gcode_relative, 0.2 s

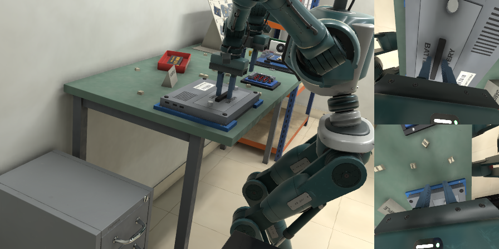R 284 -44 100, 1 0 -100, -97 23 -1, 30. L 313 158 53, -1 -1 -100, 98 -19 0, 26. Base. Camera 115 1403 461, 22 -89 -39, -95 -29 12

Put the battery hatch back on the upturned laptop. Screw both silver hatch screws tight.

T1 G91 G1 X3.3 Y38.2 Z-6.0 A0.0 B-0.1 C0.4 S25.5
T2 G91 G1 X-0.2 Y-0.2 Z4.0
